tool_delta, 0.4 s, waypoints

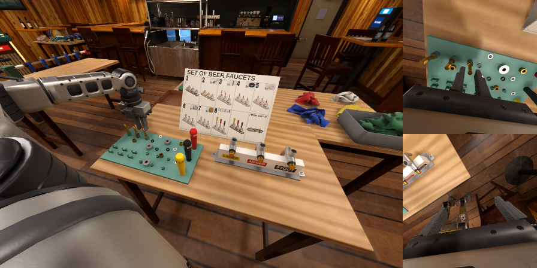R 423 151 35, 0 100 0, 82 0 -57, 110. L -260 376 462, 0 100 0, 96 0 -28, 23. Base. Head 34 42. Camera 461, 0 67 74, 100 0 0

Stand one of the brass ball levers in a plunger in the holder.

R500500500 L500500509500500500500 B500500500 E499500
